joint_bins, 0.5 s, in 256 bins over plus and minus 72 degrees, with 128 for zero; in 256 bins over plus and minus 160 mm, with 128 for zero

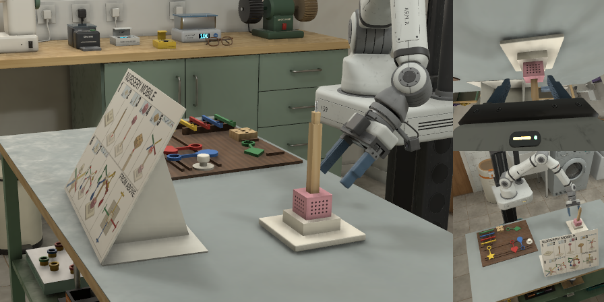R joints -58 47 97 -71 42 -56, 508 456 911, 68 -11 -73, 14 99 -2, 79. Torso joints 539. Base. Camera 1359 1547 1338, -47 -84 -27, -87 49 1

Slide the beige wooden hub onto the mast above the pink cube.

133 112 145 168 137 109 182 128 128 128 128
